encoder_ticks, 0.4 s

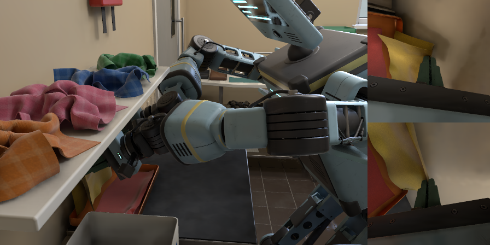R joints 138 -5 -117 78 -129 76 18, 675 29 127, 86 -19 -47, 46 -10 88, 2. L joints -42 138 61 97 37 -36 -8, 714 204 125, 86 -20 -47, 46 -10 88, 2. Torso joints 388. Base. Camera 549 936 498, -9 -94 -34, -100 10 -1
3613,1996,712,2938,583,2909,2255,2,1567,3623,2737,3157,2464,1641,1952,2,388,0,0,2048

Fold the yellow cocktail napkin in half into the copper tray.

3613,1996,712,2938,583,2909,2256,5,1567,3623,2737,3157,2464,1641,1953,0,388,0,0,2048
